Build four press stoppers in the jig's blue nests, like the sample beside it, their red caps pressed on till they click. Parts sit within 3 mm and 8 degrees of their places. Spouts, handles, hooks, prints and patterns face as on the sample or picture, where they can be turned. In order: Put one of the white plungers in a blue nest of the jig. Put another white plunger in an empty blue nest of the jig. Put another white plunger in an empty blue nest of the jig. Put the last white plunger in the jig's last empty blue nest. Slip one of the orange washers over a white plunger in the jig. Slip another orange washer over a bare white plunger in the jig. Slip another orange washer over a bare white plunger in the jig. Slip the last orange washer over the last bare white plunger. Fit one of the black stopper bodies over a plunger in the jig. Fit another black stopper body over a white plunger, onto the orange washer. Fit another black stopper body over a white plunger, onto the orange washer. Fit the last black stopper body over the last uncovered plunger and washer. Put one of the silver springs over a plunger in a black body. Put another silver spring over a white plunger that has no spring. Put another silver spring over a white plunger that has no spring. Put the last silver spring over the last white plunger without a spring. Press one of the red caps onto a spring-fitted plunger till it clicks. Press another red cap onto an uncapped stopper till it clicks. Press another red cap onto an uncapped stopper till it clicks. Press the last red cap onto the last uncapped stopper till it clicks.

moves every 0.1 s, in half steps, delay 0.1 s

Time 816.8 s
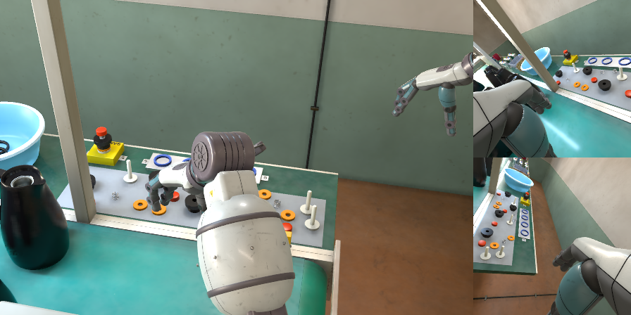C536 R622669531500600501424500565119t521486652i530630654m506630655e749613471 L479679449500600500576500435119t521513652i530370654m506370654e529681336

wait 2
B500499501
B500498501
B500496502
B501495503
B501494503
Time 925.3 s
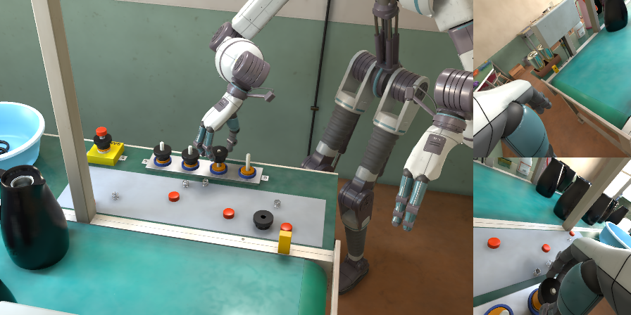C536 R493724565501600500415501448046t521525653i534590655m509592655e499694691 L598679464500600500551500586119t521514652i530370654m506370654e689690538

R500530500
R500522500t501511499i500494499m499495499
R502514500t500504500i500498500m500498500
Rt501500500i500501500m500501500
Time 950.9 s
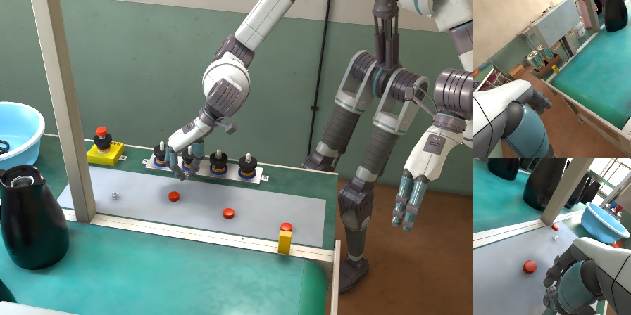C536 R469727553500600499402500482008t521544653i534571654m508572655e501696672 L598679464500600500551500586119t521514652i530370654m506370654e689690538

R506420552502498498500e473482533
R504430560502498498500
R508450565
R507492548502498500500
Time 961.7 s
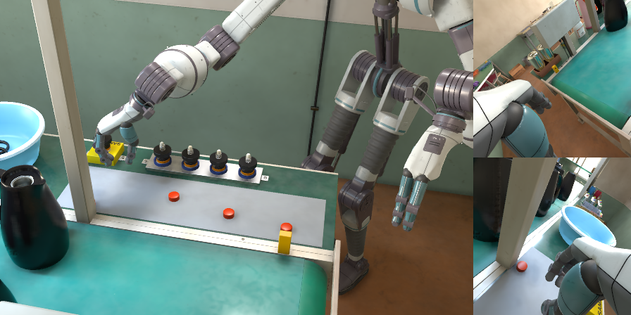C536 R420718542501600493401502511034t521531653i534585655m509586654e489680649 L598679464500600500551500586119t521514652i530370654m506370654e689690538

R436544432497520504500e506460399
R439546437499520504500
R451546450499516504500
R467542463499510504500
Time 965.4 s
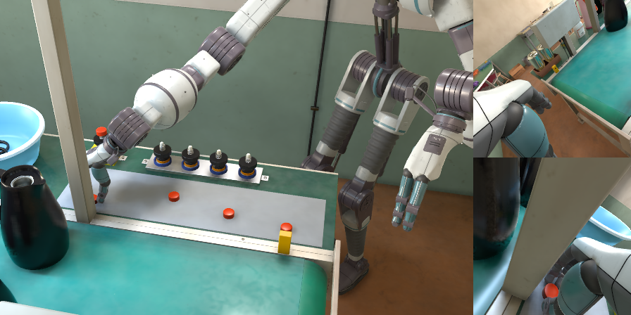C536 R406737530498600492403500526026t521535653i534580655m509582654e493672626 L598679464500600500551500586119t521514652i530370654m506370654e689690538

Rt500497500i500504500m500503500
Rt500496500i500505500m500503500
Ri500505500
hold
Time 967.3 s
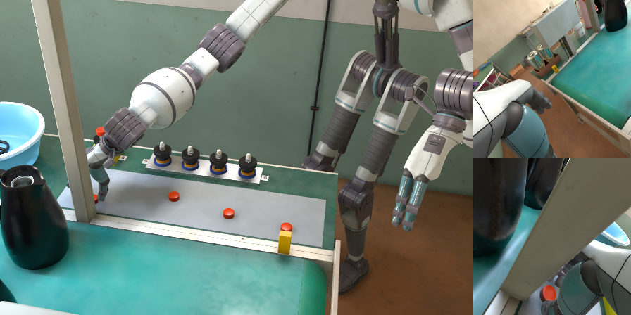C536 R405735530500600500403500526035t521530653i534586655m509585654e493667620 L598679464500600500551500586119t521514652i530370654m506370654e689690538

R504482499500490500500
R506468499500482500500
R506474501500486500500
hold
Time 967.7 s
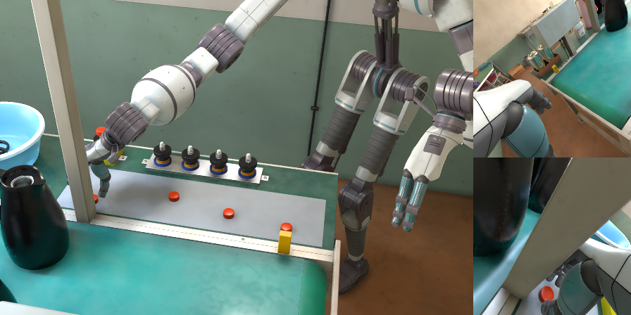C536 R406730530500600500402500518035t521530653i534586655m509585654e491669625 L598679464500600500551500586119t521514652i530370654m506370654e689690538

hold
hold
hold
R498510500
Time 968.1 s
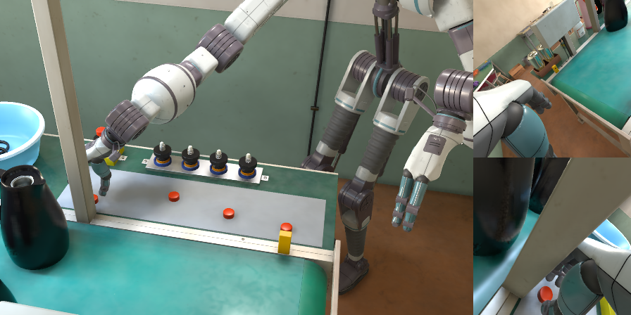C536 R407730529500600500402500518035t521530653i534586655m509585654e491669625 L598679464500600500551500586119t521514652i530370654m506370654e689690538

R494522501
R496530499
R498532500t501502500i500497499m500499500
R500524500t501505500i500493499m500496500
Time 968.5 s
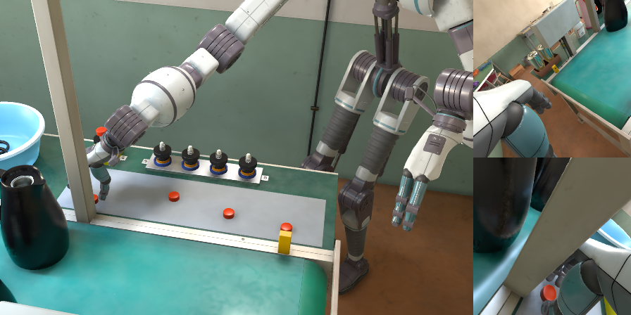C536 R406736529501600500402501518034t521531653i534585655m509585654e492669623 L598679464500600500551500586119t521514652i530370654m506370654e689690538

R500514502i500494500
Rt500505500m500496500
Rt500505500i500496500m500496500
R498508502500500500500t500505500i500494500m500496501
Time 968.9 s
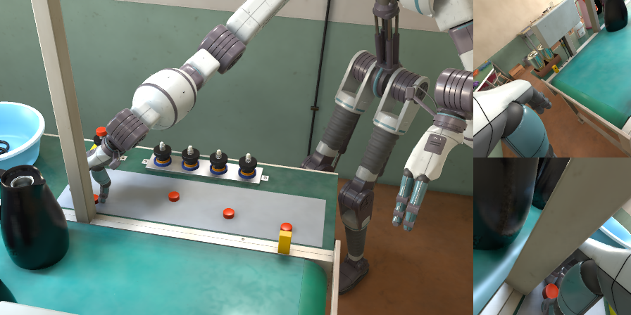C536 R406737529500600500402500517026t521534654i534579655m509581654e493669623 L598679464500600500551500586119t521514652i530370654m506370654e689690538

Rt500501500m500500501
Rt501504499i499499500m500500499
R500508502t501509498i499499499m500499499
R500500500t501511498i499499499m500497499e493498507
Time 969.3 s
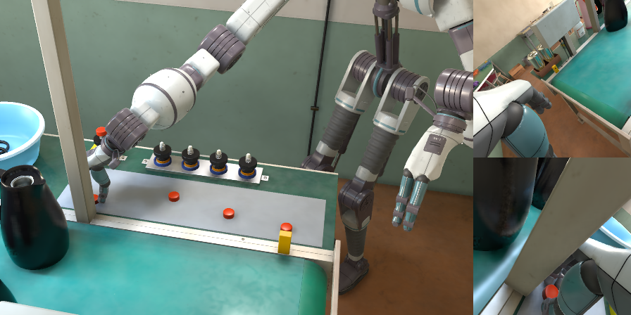C536 R406737529501600500402501517024t521534654i534577655m509580654e493669623 L598679464500600500551500586119t521514652i530370654m506370654e689690538

R501490504t501509498e491500513
R510468512t501508498i499495499m500496499
R522446523500498500500
R543440541
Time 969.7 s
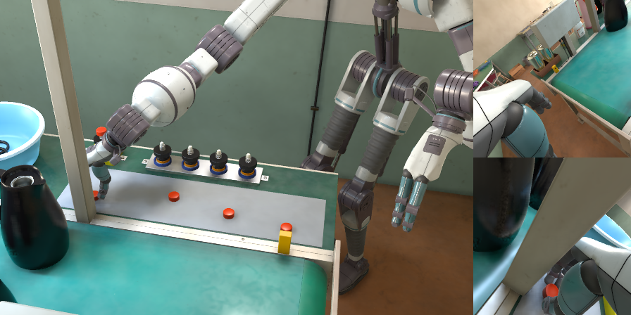C536 R408731531500600500401500517023t521536653i534578655m509580655e491671629 L598679464500600500551500586119t521514652i530370654m506370654e689690538

R558442558500498498500
R566448568500498498500
R568452570e499538589
R572460571502498498500e500532584
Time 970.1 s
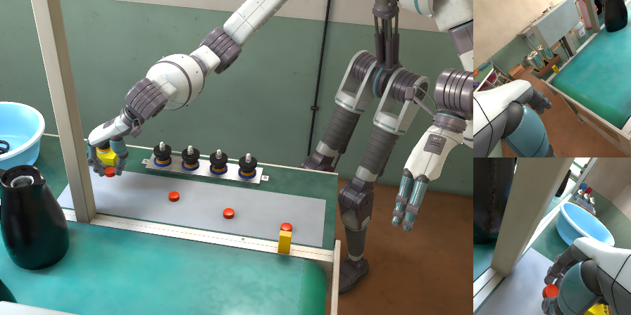C536 R421719545499600499401500516023t521536653i534577655m509580655e490681648 L598679464500600500551500586119t521514652i530370654m506370654e689690538

R573462572502496498500e504528580
R575468574e509528577
R575472574503498496500e512526574
R577482576503498496500e516526574
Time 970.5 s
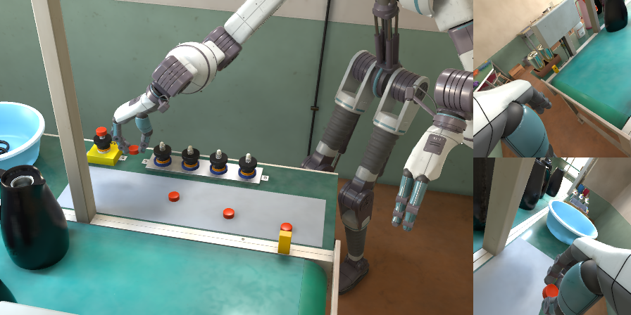C536 R436712560499600499401499514023t521536653i534577655m509580655e492687665 L598679464500600500551500586119t521514652i530370654m506370654e689690538

R575490574e518524573
R561510561503498496500
R543524541
R522522521
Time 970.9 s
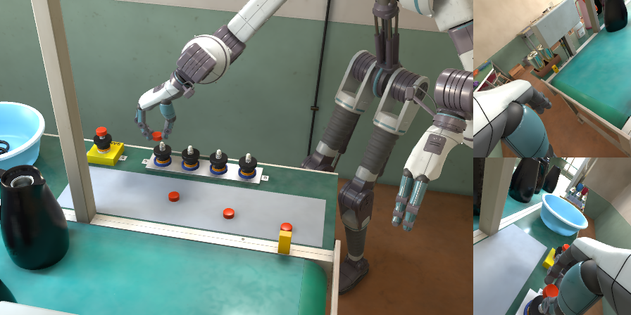C536 R449712573500600500401500512023t521536653i534577655m509580655e496692678 L598679464500600500551500586119t521514652i530370654m506370654e689690538

R507510507500500498500
hold
hold
R500506500
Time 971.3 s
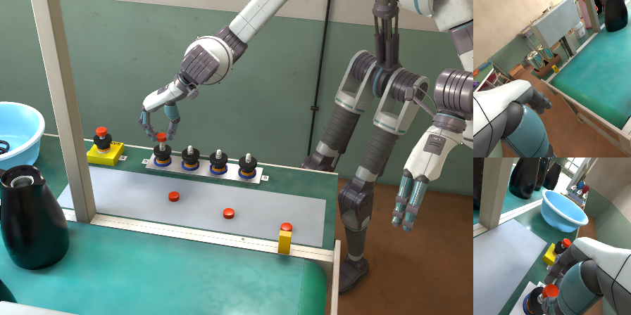C536 R450714574501600500401501512023t521536653i534577655m509580655e496693679 L598679464500600500551500586119t521514652i530370654m506370654e689690538

R498512498
R500516498
R500516498
R500518500
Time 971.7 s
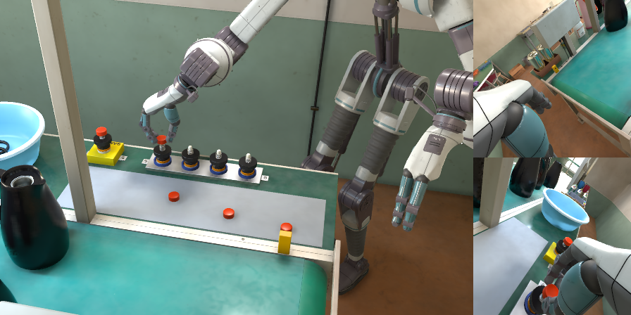C536 R450717574501600500401501512023t521536653i534577655m509580655e497693679 L598679464500600500551500586119t521514652i530370654m506370654e689690538

R500518500
R500514500
R500510500t500507499i500496499
hold
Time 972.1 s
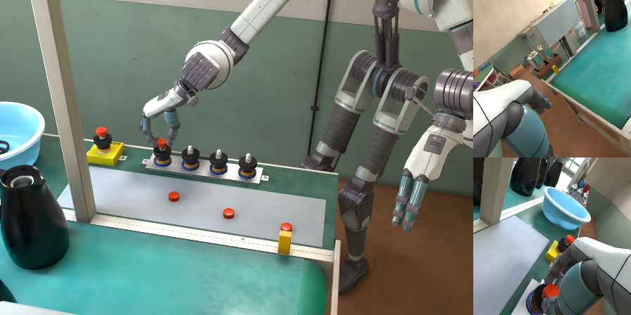C536 R450719573501600500401501512023t521535653i534577655m509580654e498694680 L598679464500600500551500586119t521514652i530370654m506370654e689690538

Rt500508499
Rt500508498
hold
Rt500506499i499497499m500497499
R500504500t500502500i500499500m500499500
R500502500t500499500i500501500m500501500
hold
R502502500t500499500i500501500m500501500
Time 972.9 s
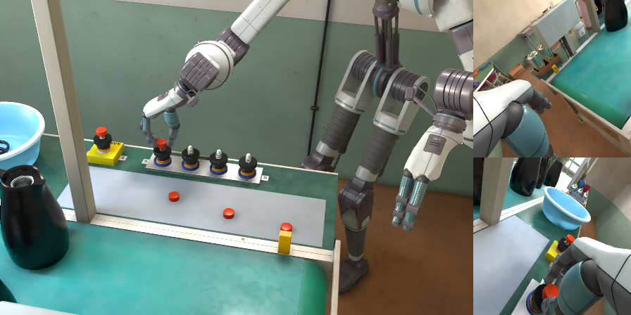C536 R450719573501600500401501512025t521534654i534578655m509581654e498694680 L598679464500600500551500586119t521514652i530370654m506370654e689690538

Rt500499500i500501500m500501500
Rt500497500i500504500m500504500
Rt500494500i500509500m500507500
R500496498t500496500
R501474494t500499500i499504500m500502500
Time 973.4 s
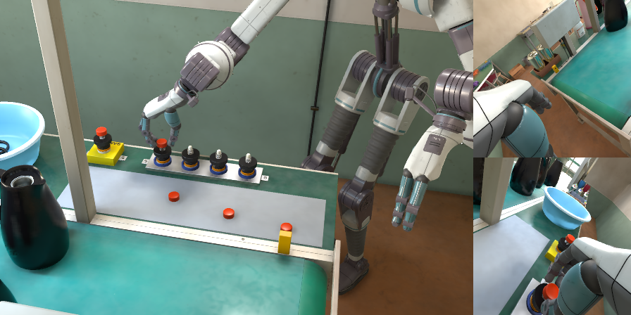C536 R450719573501600500401501512037t521529654i534586655m509587654e498694680 L598679464500600500551500586119t521514652i530370654m506370654e689690538

R505452483500498500500m500499500e482484478
R513450454500494500500
R523466427500492500500
R530494410500492500500i500499500
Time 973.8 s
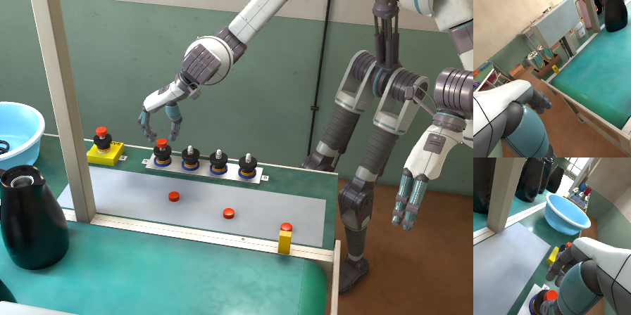C536 R453710565501600500400501509036t521530654i533586655m509586654e496692671 L598679464500600500551500586119t521514652i530370654m506370654e689690538

R531516406500492500500e509498424
R532534411500490500500e513500433
R529544416500490500500e518502440
R528556422500492500500e525506446
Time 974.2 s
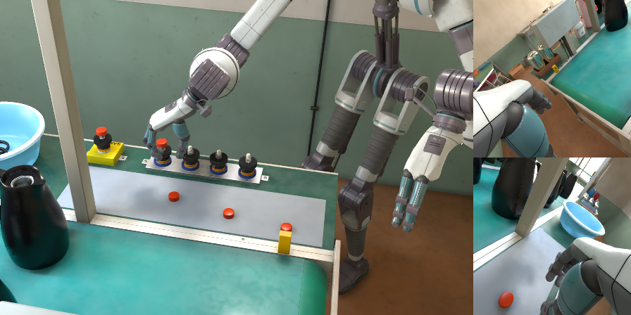C536 R459716546501600501400501502035t521530654i533585655m509586654e499691656 L598679464500600500551500586119t521514652i530370654m506370654e689690538

R524562429498494502500e525506454
R518564451498496502500
R510556471498496502500
R504534489
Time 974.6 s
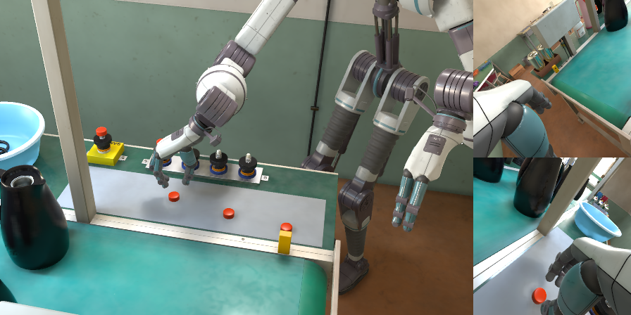C536 R463729535501600501400501499035t521530654i533585655m509586654e504693648 L598679464500600500551500586119t521514652i530370654m506370654e689690538

R500512498
hold
hold
R494512499
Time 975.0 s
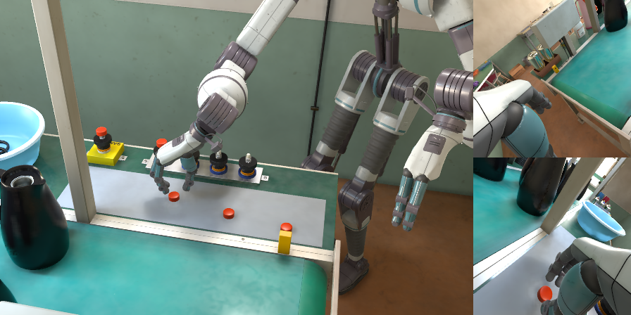C536 R463730534500600500400500498035t521530654i533585655m509586654e504693648 L598679464500600500551500586119t521514652i530370654m506370654e689690538

R490524500
R492534500
R498534500t500504500i500497500m500498500
R500524500t500507500i500493500m500495500
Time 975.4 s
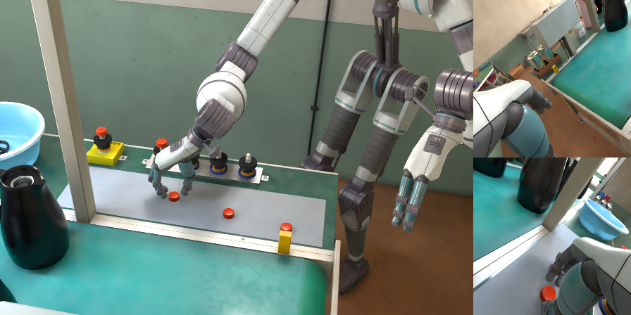C536 R462736534501600500400501498034t521531654i533585655m509586654e505694648 L598679464500600500551500586119t521514652i530370654m506370654e689690538

R500514500
Rt500506499i500493499m500495500
Rt501504499i500493499m500495500
R500508502t501504499i500497499m500499499
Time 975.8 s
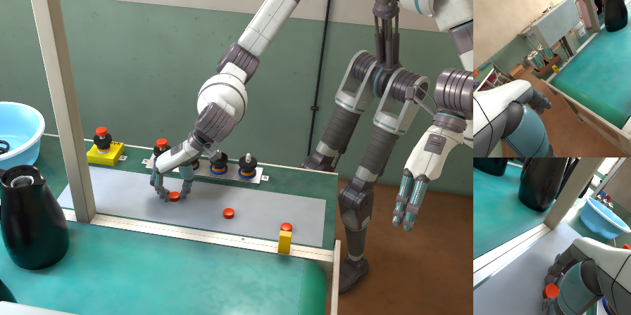C536 R462737534501600500400501498024t521535654i534578655m509581655e506694648 L598679464500600500551500586119t521514652i530370654m506370654e689690538

Rt501508498i500497499m500499499
Rt501510498m500499499
R500506502m500498499
R498498502i499496499m500497499
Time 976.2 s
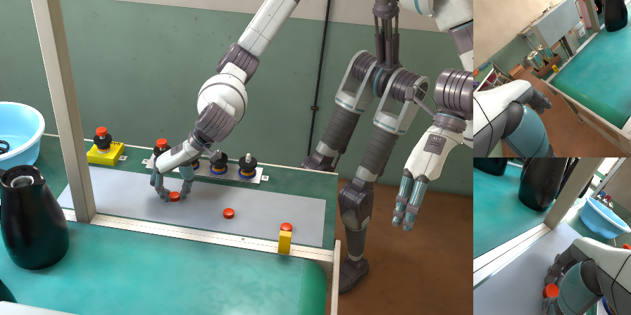C536 R462737534501600500400500498023t521536653i534578655m509581654e506695649 L598679464500600500551500586119t521514652i530370654m506370654e689690538

R499488504
R503464515e486494511
R508440532e481492525
R514426554e479496543
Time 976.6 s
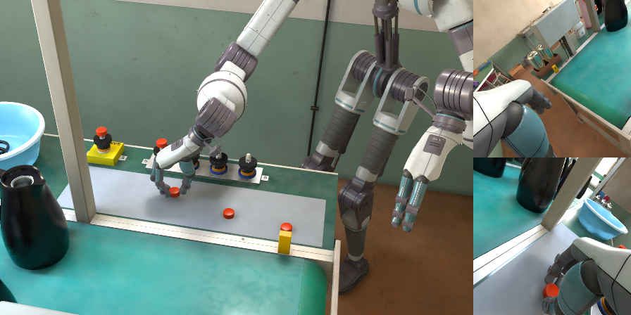C536 R463730537500600500400500498023t521536653i534578655m509581654e504694652 L598679464500600500551500586119t521514652i530370654m506370654e689690538

R519422571
R521422580
R522426584502498498500
R526442593
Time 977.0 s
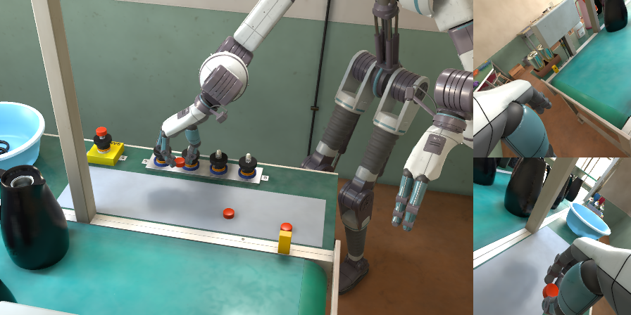C536 R467714553500600499400500498023t521536653i534578655m509581654e500694664 L598679464500600500551500586119t521514652i530370654m506370654e689690538

R526458595e491500578
R520498575e499504569
R511530547
R508536522
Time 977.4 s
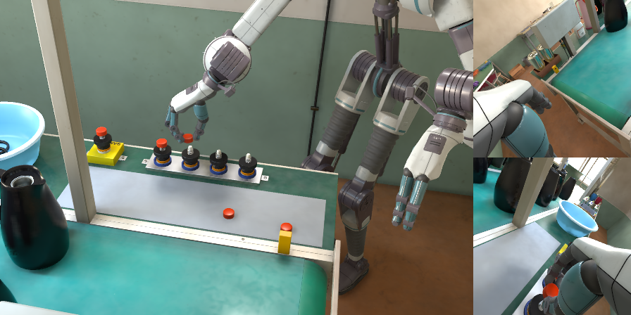C536 R471712569500600500400500497023t521536653i534578655m509581654e500696678 L598679464500600500551500586119t521514652i530370654m506370654e689690538

hold
hold
hold
R500506500
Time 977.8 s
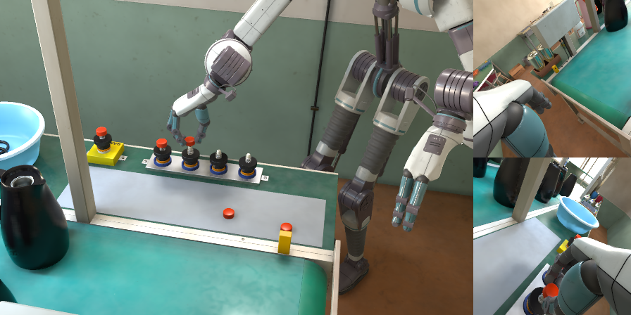C536 R471714569500600500400500497023t521536653i534578655m509581654e501696679 L598679464500600500551500586119t521514652i530370654m506370654e689690538

R502512500
R502518500
R500518500
R500518500
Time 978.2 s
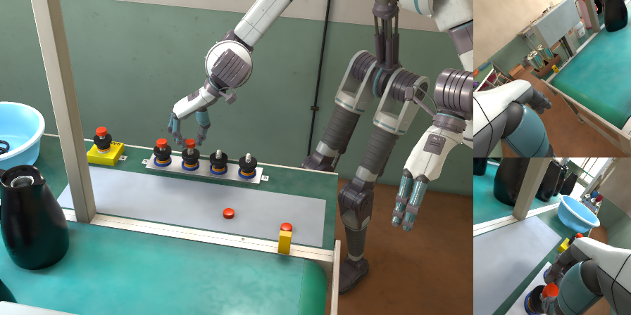C536 R471717570501600500400501497023t521536653i534578655m509581654e502697680 L598679464500600500551500586119t521514652i530370654m506370654e689690538

R500516500
R500514500
R500510500
hold
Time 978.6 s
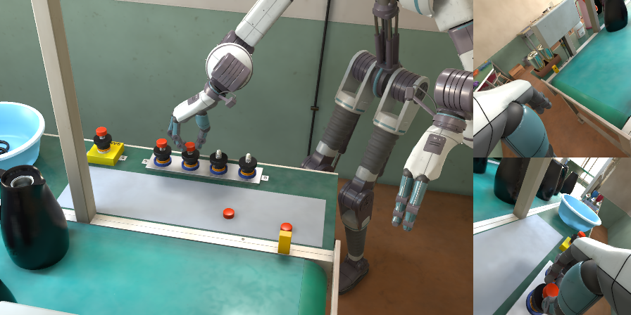C536 R471719569500600500400500497023t521536653i534578655m509581654e503697681 L598679464500600500551500586119t521514652i530370654m506370654e689690538

hold
R500514502t500509498i499495499m500496499
R500518502t501517495i499491497m500493497
R500520500t502523493i498488496m499490496
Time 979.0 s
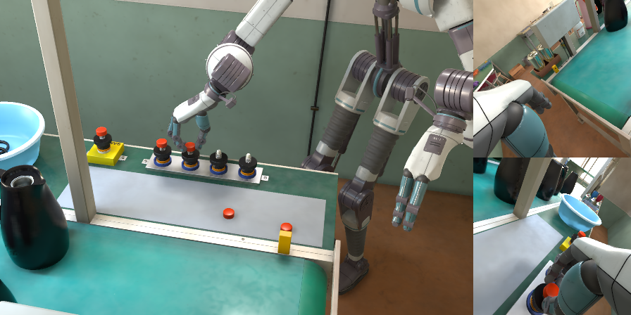C536 R471720570500600500400500497022t521537653i534578655m509580654e503698681 L598679464500600500551500586119t521514652i530370654m506370654e689690538

R500522500t502523493
R500522502
Rt503523493
hold
hold
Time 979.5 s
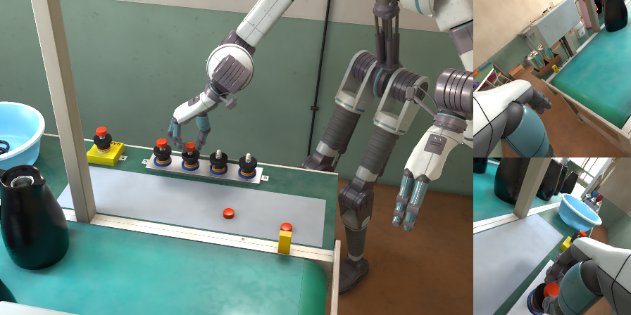C536 R471720569500600500400500497021t521537653i534577654m508580653e503698681 L598679464500600500551500586119t521514652i530370654m506370654e689690538

R500512502t501512497i499495499m500495499
R500504502t500499500i500499500m500499500
R500502500i500501500m500501500
R500500500e493494503
Rt500500499i500501500m500501500e493494505
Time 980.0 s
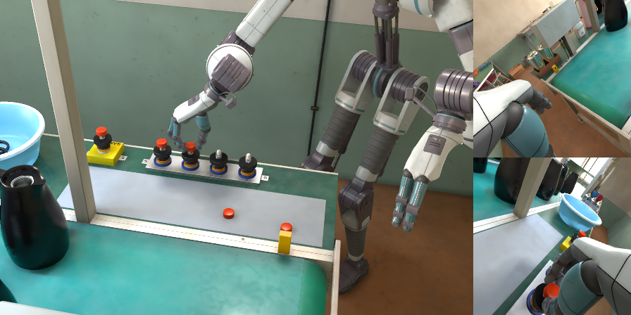C536 R471720569500600500400500497024t520535653i534578654m508581653e503698681 L598679464500600500551500586119t521514652i530370654m506370654e689690538

Rt500499500i500501500m500501500
Rt500497500i500504500m500504500
R500496500t500496500m500504500
R500472498t500498500i500504500
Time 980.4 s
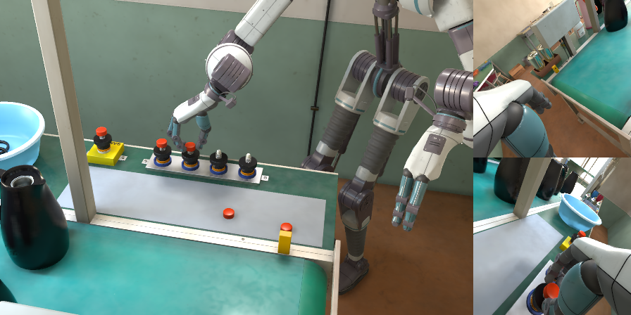C536 R471719570500600500400500497029t520533653i534581654m508584653e502697681 L598679464500600500551500586119t521514652i530370654m506370654e689690538

R506444489500498500500t500498500
R522440460500496500500t501499500i500502500m500500501
R538458430500494500500e497494422
R550488410500494500500m501499501e509498412
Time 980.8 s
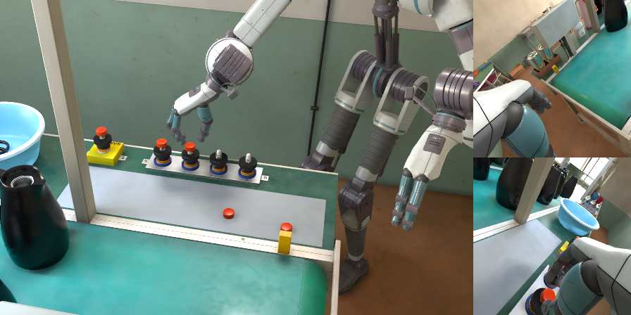C536 R474709564500600500400500495034t521531653i534584654m508586654e501696671 L598679464500600500551500586119t521514652i530370654m506370654e689690538

R554508405500492500500i500501500m501500500e519502414
R555524405500492500500e526504420
R555534409500492500500e531504427
R552540412500492500500e534504431
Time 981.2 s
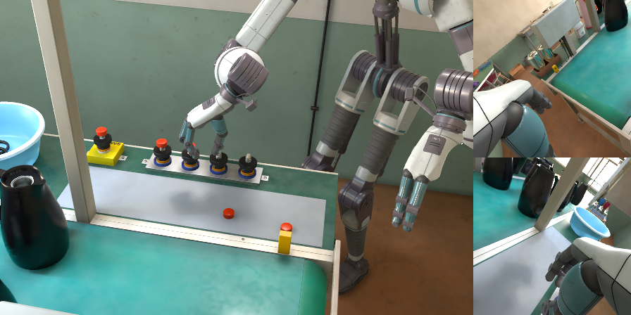C536 R486712544500600500401501490034t521531653i534585654m509585654e506696653 L598679464500600500551500586119t521514652i530370654m506370654e689690538

R552546412498492500500e535504436
R550554414498494500500e536504440
R547554419498494500500e538502444
R539554434498494500500e533502458
